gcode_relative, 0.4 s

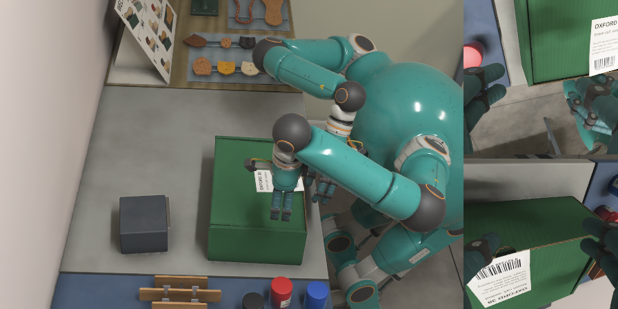R 352 223 130, 33 32 -89, 5 93 36, 80, tips 0 -49 145, 12 48 147, -12 48 147. L 473 329 229, -9 -24 -97, -32 -91 26, 69, tips 0 43 146, 12 -43 147, -12 -43 147. Base. Camera 833 1269 1231, -19 -72 -67, -98 21 5

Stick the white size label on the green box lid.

T1 G91 G1 X5.6 Y7.9 Z12.0 A-0.5 B-0.3 C0.7 S80.4
T2 G91 G1 X0.0 Y0.0 Z0.0 A0.0 B0.0 C0.0 S69.3
